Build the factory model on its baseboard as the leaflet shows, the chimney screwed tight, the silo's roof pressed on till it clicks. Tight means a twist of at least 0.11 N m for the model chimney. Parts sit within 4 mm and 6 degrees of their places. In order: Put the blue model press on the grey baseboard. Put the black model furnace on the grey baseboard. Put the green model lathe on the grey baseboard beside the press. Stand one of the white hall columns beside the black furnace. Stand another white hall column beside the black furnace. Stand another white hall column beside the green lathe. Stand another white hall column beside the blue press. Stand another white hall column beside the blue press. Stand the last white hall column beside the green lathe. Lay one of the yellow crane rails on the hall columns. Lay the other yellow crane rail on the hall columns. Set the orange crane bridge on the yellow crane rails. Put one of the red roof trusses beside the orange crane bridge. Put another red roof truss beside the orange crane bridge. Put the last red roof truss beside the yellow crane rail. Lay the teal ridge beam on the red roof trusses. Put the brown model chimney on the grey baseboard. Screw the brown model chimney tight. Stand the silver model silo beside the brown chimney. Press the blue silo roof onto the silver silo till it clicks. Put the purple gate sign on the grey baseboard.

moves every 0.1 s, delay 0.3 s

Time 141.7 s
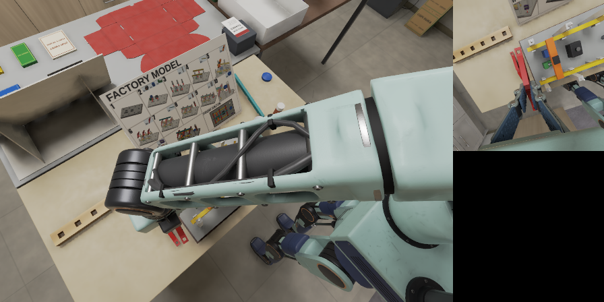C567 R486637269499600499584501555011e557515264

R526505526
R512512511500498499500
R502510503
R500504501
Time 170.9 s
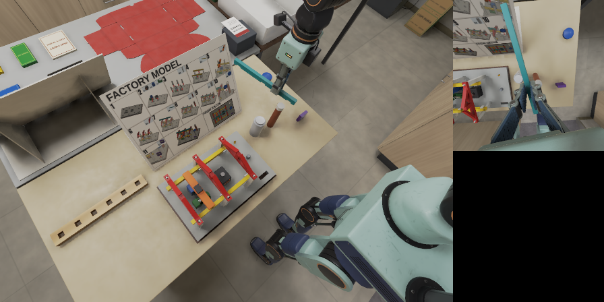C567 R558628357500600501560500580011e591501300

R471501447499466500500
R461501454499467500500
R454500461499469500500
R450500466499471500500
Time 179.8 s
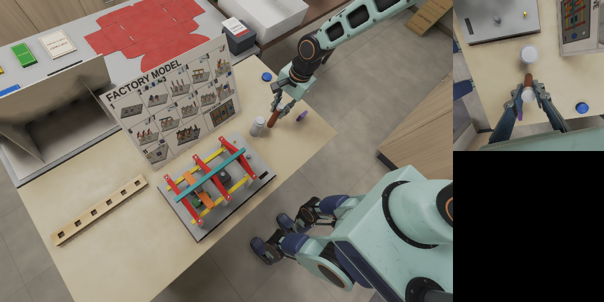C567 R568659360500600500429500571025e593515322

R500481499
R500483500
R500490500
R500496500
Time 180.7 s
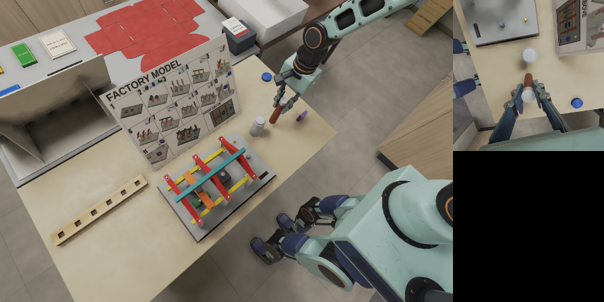C567 R568651360500600500429500571024e596510318

R491451493500493500500
R474463481500480500500
R458484469500467499500
R449496464500461499500
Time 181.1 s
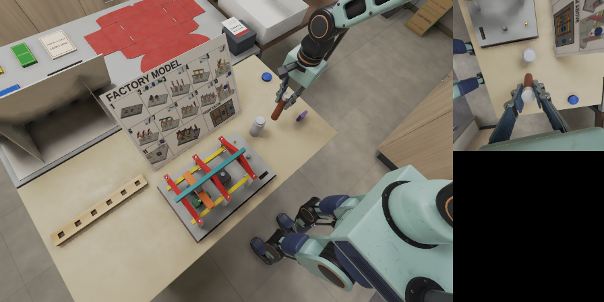C567 R567642359500600500429500570024e599505312

R448499462500460500500
R449501461500461501500
R452507464500463501500e479507499
R466524475500474501500
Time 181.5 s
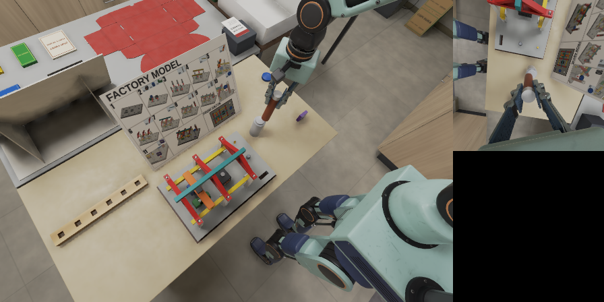C567 R551631348501600501406501534024e597501304

R482539487500486501500
R494539496
R499528499
R501515499500500500500
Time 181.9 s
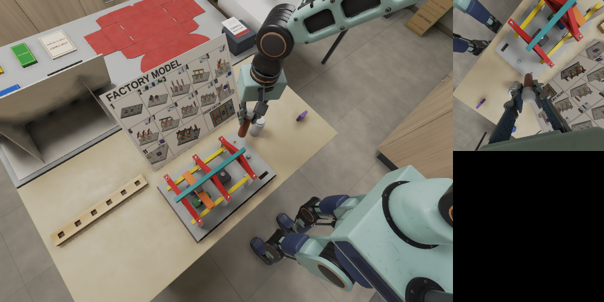C567 R532636333501600502401501483024e588505305

hold
hold
hold
hold
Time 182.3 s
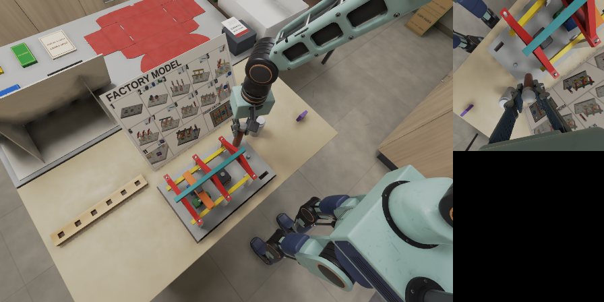C567 R531649332500600501402500478024e582511310

R499500504
R499501508
R499502509
R499502506
R499502503
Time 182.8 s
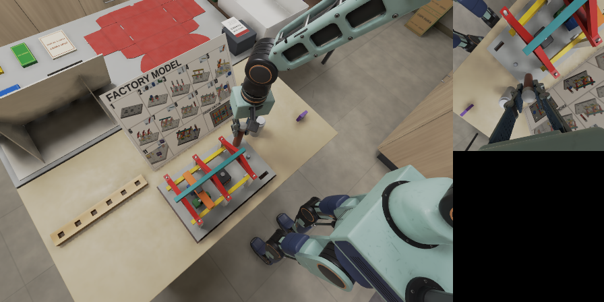C567 R531649333500600501402501478024e582511310

R500503501501500501500
R500504500
R500505500
R500507500
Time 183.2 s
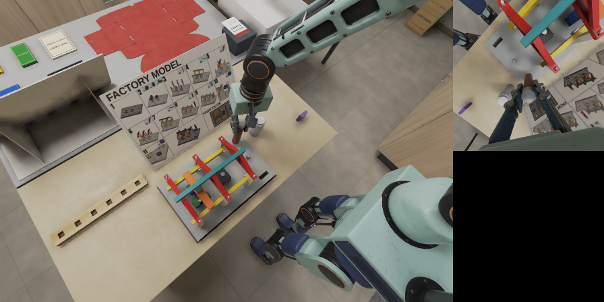C567 R530650336500600501402501478024e581513312

R500508500
R500505500
R500502500
R501501499500500500500
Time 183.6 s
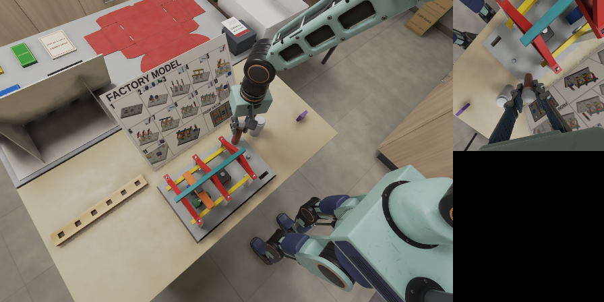C567 R530652336500600502402500478024e580514312

hold
hold
R501501499500523500500
R500501499500545500500
R500501499500553500500
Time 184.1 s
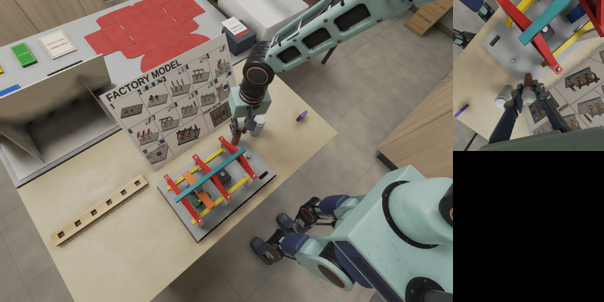C567 R530653336500600502402500478024e580514313

R501501499500554501500
R501501498500555501500
R501501498500555501500e487499483
R501501498500554502500
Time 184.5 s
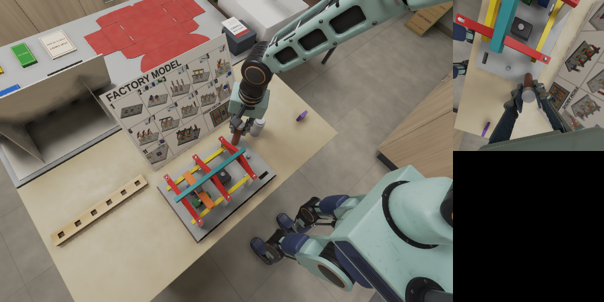C567 R530653336500600502405500530024e576514309

R501501498500555502500
R501501498500555502500
R500501498501554501500
R500501498501554501500e487502481
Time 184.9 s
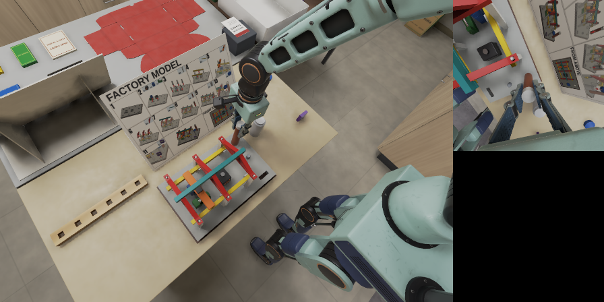C567 R530653336501600501458499591024e571513302

R500501498501555501500
R500501497501554501500
R500501497501554501500
R500501497501554501500
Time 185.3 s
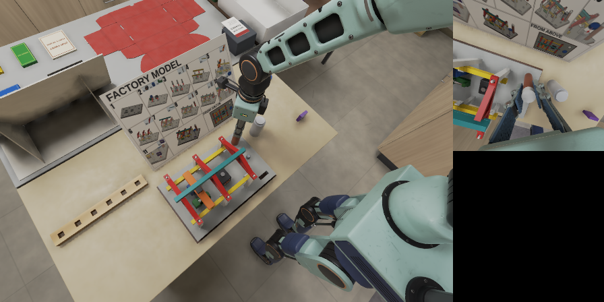C567 R530653336500600501538499592024e566514295

R500501497500555501500e486506480
R500501497500554501500
R499501497500554501500
R499501497500555501500
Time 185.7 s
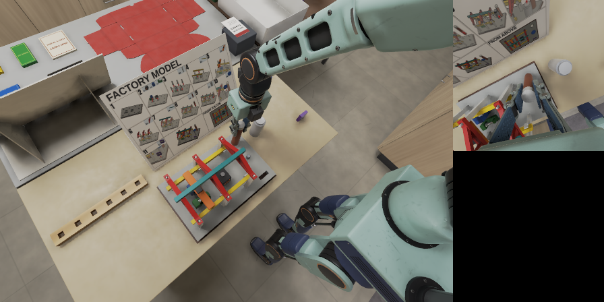C567 R530653336500600501593499536024e561516289

R499501497500554501500
R499501497500554501500
R499501497501554502500
R499501497501554502500e488511481
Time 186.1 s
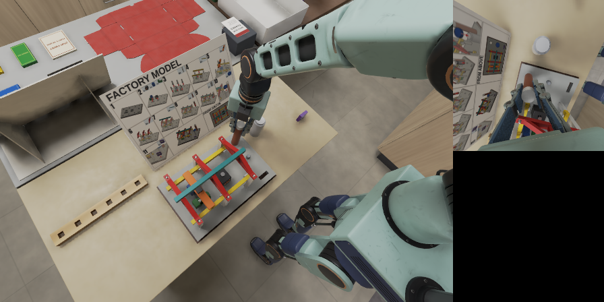C567 R530653336501600501590500456024e555520281

R499501497501550502500
R498501497501532501500
R498500497501512501500
hold
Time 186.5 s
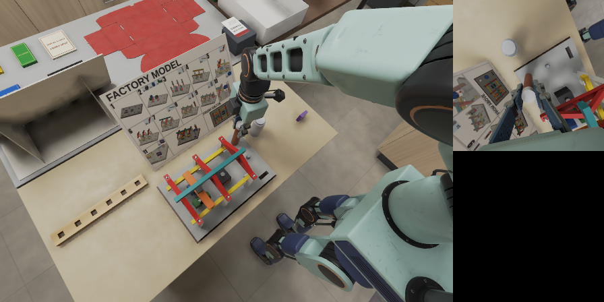C567 R531653336501600501529500404024e550524274

hold
R499501497501499501514
R498501497501499501509
hold
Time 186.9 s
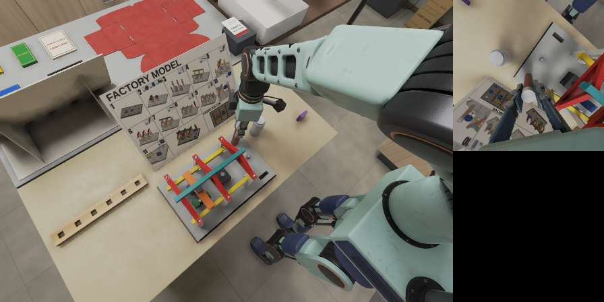C567 R531653336501600501501501400024e548526272

R500500500
R501500500500488500500
R500500500500466500500
R500499501500451500500
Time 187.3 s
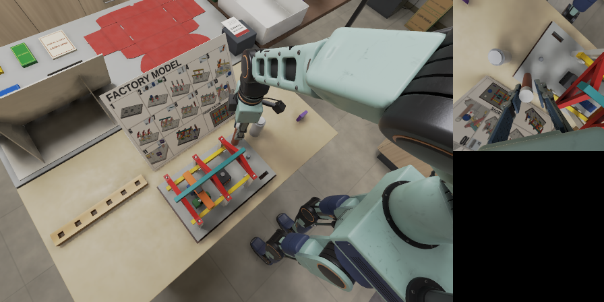C567 R530654335500600501501501400034e548526271

R500499501500446499500
R500500500501446499500
R500500500501445500500e511491514
R501500500500445499500
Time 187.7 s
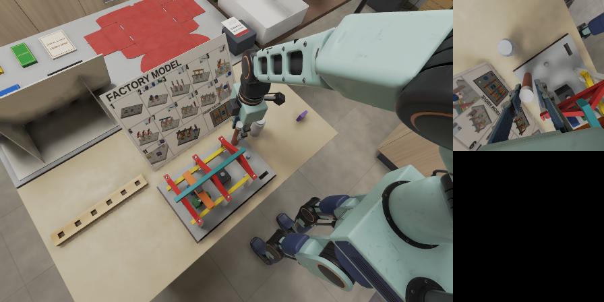C567 R530654335500600501544501410034e551523275

R500500500500446499500
R500500500500447499500
R501499500500446499500
R501500500500445500500
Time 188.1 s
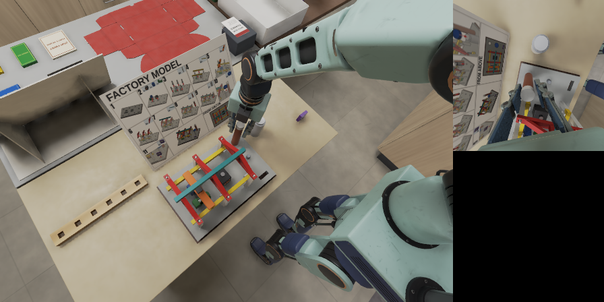C567 R530653335500600502596500472034e556519282

R500500500500446500500
R500500501500446499500
R500500500500446499500
R500500500500446499500
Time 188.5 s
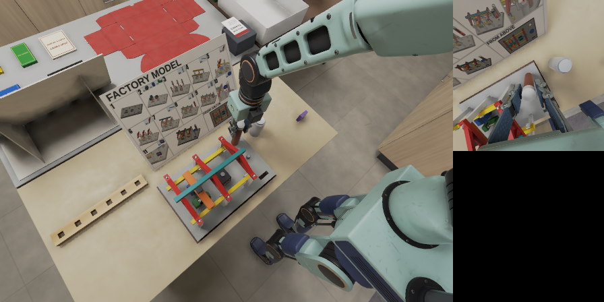C567 R530653335500600502586499551034e562515289

R500500500500446499500e510498513
R500500500500445499500
R500500500500446499500
R501500501500446500500
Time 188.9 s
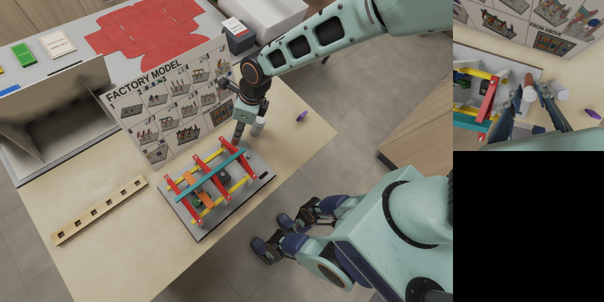C567 R530654335500600502521498598034e567514297

R500500501500445500500
R500500500500445499500
R500500500500446499500
R500500500500446499500e511502513
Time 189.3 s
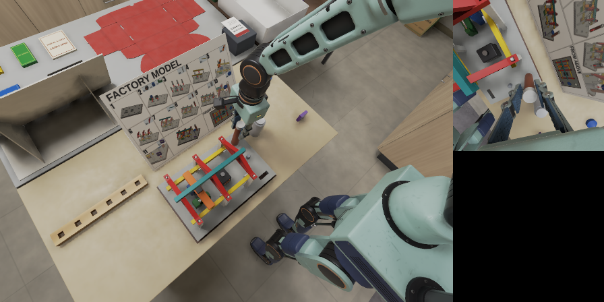C567 R530654336500600502443499582034e572513303

R501500500500446499500
R500500499500458500500
R501501500499480500500
hold
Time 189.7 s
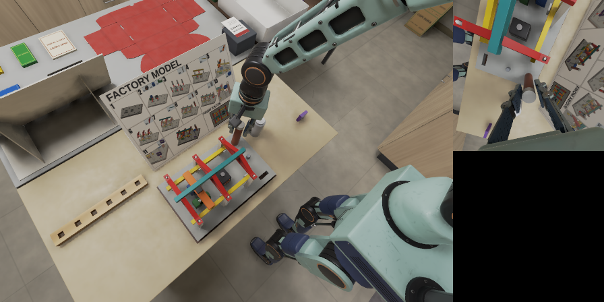C567 R530653336500600502401500513034e577514310

R499501500500500500500
R499500500
R500500500500501500485
hold
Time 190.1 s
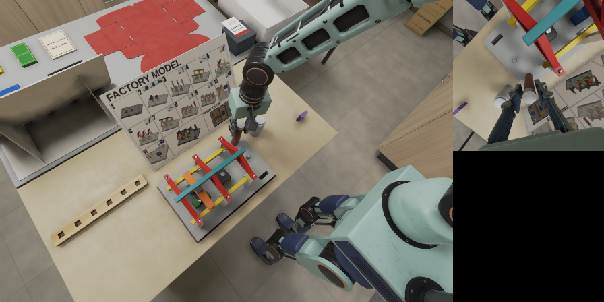C567 R530654336500600501403500474034e580515313

hold
hold
hold
hold
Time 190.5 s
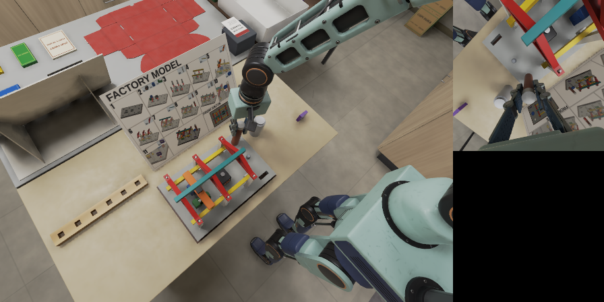C567 R530654336500600501403500475025e579515313

R500500500500512500500
R500500500500534501500
R500500500500549501500
R500500500500554501500
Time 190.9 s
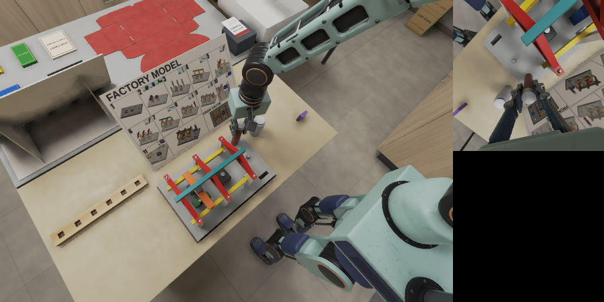C567 R530654336500600501403500477025e579515313

R501500500500554501500e486497482
R501500500500554501500
R501500499501555501500
R501500499501555501500
